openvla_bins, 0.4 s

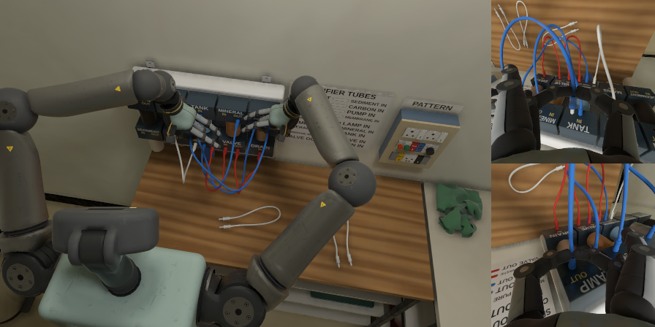R 70 -101 1210, -43 37 82, -89 -31 -32, 0, tips 0 -11 131, 23 79 144, 0 7 132, -23 79 144. L -161 -77 1132, 23 51 83, -95 -7 31, 1, tips 0 12 129, 23 -88 141, 0 -7 131, -23 -77 146. Base. Camera 1329, 2 -56 -83

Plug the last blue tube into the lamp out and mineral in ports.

128 128 128 128 128 128 27 128 106 141 128 145 117 128 159 149 128 146 117 128 128 128 128 128 128 0 128 128 128 128 128 128 128 128 128 128 128 128 128 128 128
